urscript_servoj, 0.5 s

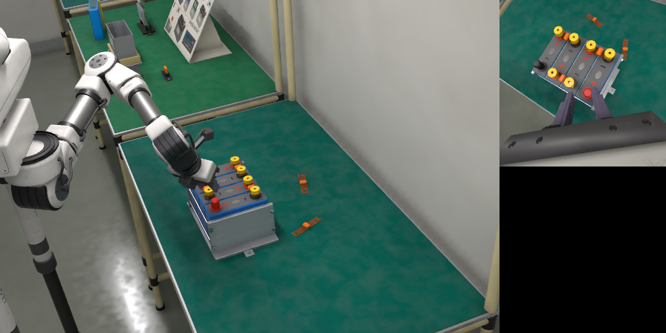R joints -74 107 82 140 99 100 -124, 605 111 203, 26 45 -85, 86 -51 0, 31. Torso joints 644. Base. Camera 740 -1216 1160, -2 82 -57, 100 -4 -8
servoj([-1.2980, 1.8676, 1.4362, 2.4351, 1.7238, 1.7498, -2.1657])
rq_move(182)
set_torso([0.644])
set_base([0.000, 0.000, 0.0000])

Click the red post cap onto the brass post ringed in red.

servoj([-1.3757, 1.9258, 1.1811, 2.5257, 1.4870, 1.8346, -2.1980])
rq_move(116)
set_base([0.000, 0.000, -0.0001])
